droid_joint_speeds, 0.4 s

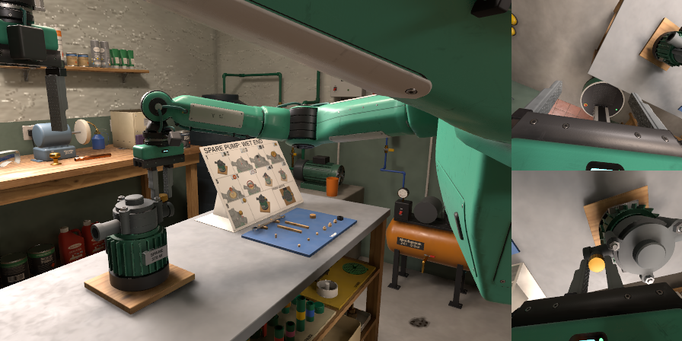R joints 77 27 -68 70 -107 100 62, 731 -201 1025, 1 0 -100, 39 92 0, 25. L joints 114 33 -99 81 -71 97 -133, 658 194 1224, 0 0 -100, 0 -100 0, 110. Torso joints 688. Base. Camera 229 518 1265, 33 -92 -21, -94 -34 -1

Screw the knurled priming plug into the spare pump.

[-0.07, -0.03, 0.14, -0.01, -0.10, 0.07, 1.95, 0.86, 0.00, 0.00, 0.00, 0.00, 0.00, 0.00, 0.00, 0.00, 0.000, 0.000, 0.000, 0.000]
